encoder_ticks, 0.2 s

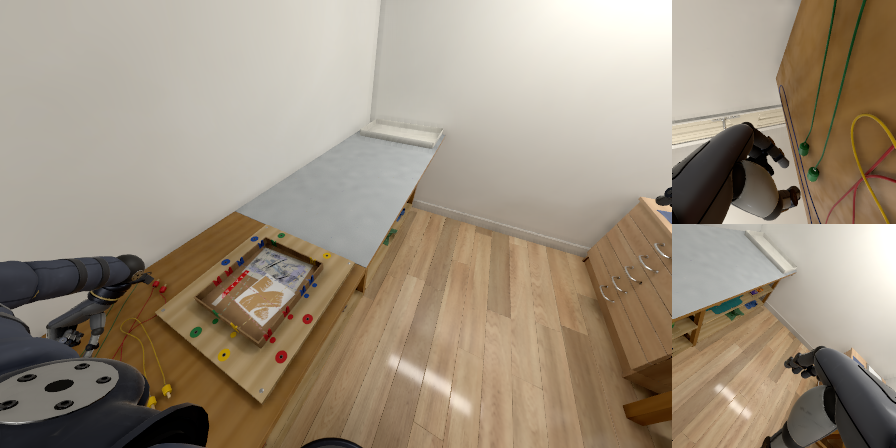R joints -1 128 26 112 113 -65 37, 460 -309 1279, 0 0 -100, 100 0 0, 96, tips 15 -12 123, 21 106 124, 4 106 125, -13 107 122, -28 104 102. L joints 43 87 -89 70 73 -98 87, 117 688 853, -70 -37 -61, 46 -89 0, 14, tips 15 -27 125, 15 -67 126, 7 -43 74, -10 -40 66, -21 -39 60. Torso joints 723. Base. Head 20 40. Camera 130 29 1445, 72 26 -64, 34 -94 0
2041,3501,2348,3319,3332,1314,2470,96,15,-12,123,21,106,124,4,106,125,-13,107,122,-28,104,102,2532,3040,1030,2847,2878,938,3040,14,15,-27,125,15,-67,126,7,-43,74,-10,-40,66,-21,-39,60,723,0,0,2048,2274,2503

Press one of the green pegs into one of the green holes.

2040,3502,2348,3319,3332,1314,2471,96,15,-12,123,21,106,124,4,106,125,-13,107,122,-28,104,102,2506,3014,1017,2827,2889,972,3056,13,15,-26,125,15,-68,126,6,-43,74,-10,-40,66,-21,-39,60,723,0,0,2048,2274,2503
